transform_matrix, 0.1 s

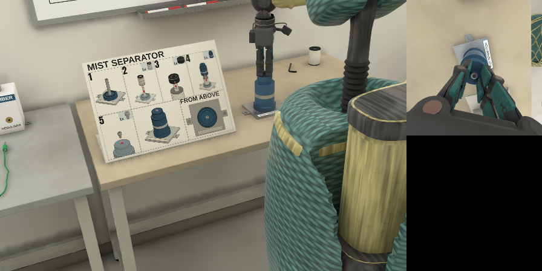R 676 -136 150, 1 -1 -100, -85 53 -1, 22. Base. Camera -585 515 700, 83 -27 -49, -35 -94 -6
matrix: -0.526 -0.850 0.007 0.676 -0.850 0.526 -0.005 -0.136 0.001 -0.008 -1.000 0.150; gripper: 0.022
base: 0.000 0.000 0.000

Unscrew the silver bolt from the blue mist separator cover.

matrix: -0.857 -0.515 0.004 0.677 -0.515 0.857 -0.007 -0.136 0.000 -0.008 -1.000 0.151
